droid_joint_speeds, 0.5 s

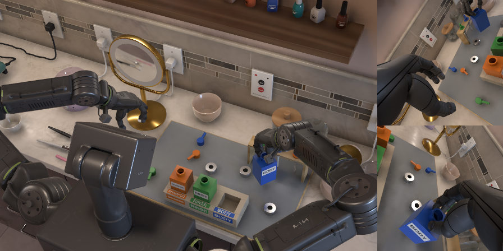R joints 107 43 -121 98 110 -33 -16, 548 -121 1016, 1 0 -100, 51 86 0, 19, tips 13 23 104, 20 54 106, 5 55 105, -8 34 50, -18 33 45. L joints 134 75 -122 133 87 -58 30, 424 218 1129, 0 0 -100, -86 50 0, 44, tips 13 -11 105, 20 -67 106, 5 -67 105, -8 -34 56, -18 -33 49. Torso joints 776. Base. Camera -331 -415 2192, 57 34 -75, 46 -89 -6

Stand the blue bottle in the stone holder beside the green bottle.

[0.18, 0.04, -0.02, 0.61, -1.31, -0.25, 2.00, 0.95, 0.000, 0.000, 0.000, 0.000, 0.000, 0.000, 0.000, 0.000, 0.000, 0.000, 0.002, -0.003, -0.001, 0.002, -0.001, -0.01, 0.00, 0.00, 0.00, -0.01, 0.01, 0.00, 0.45, 0.000, 0.000, 0.000, 0.000, 0.000, 0.000, 0.000, 0.000, 0.000, 0.000, 0.000, 0.000, 0.000, 0.000, 0.000, 0.002, 0.000, 0.000, 0.000]
